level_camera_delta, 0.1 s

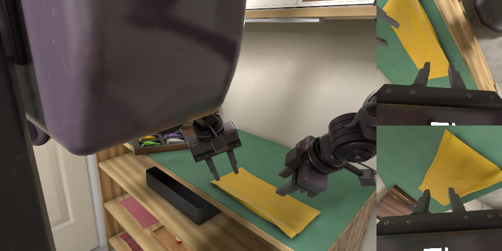R 224 336 512, -26 79 56, -34 47 -82, 38. L 95 335 555, 35 92 17, -93 37 -6, 38. Base. Camera 1202, 0 36 93, 100 -1 0

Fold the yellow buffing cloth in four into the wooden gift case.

R503502517499484499500 L508501494502515506500 B500500500
